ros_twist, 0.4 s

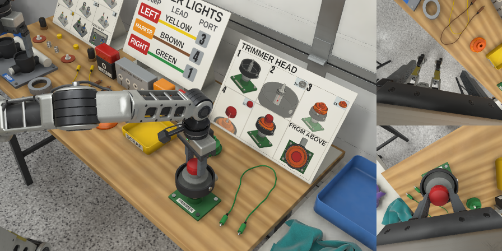R 216 -691 148, 0 0 -100, 67 75 0, 45. L 398 -67 296, 0 0 -100, 0 -100 0, 110. Camera -535 -872 981, 72 19 -67, 26 -97 0

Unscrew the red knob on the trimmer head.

right_twist: {linear: {x: 0.001, y: -0.002, z: 0.001}, angular: {x: 0.00, y: 0.00, z: 2.07}}
right_gripper: {position: 0.035}
left_twist: {linear: {x: 0.000, y: 0.000, z: 0.000}, angular: {x: 0.00, y: 0.00, z: 0.00}}
left_gripper: {position: 0.110}
